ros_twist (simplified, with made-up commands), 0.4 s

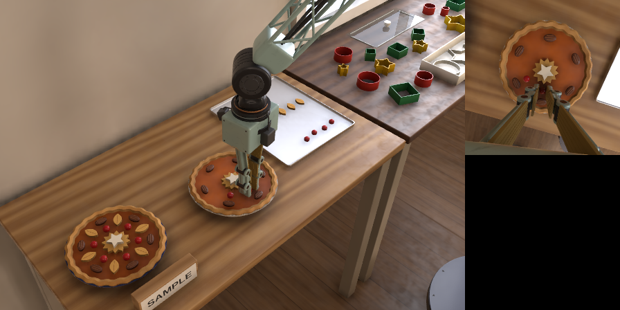R 645 -594 60, 0 0 -100, -99 -17 0, 20. Camera 1292 67 998, -49 -55 -67, -74 67 -1

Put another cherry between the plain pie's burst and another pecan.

twist: {linear: {x: -0.087, y: -0.017, z: 0.085}, angular: {x: 0.01, y: 0.01, z: 0.02}}
gripper: {position: 0.027}
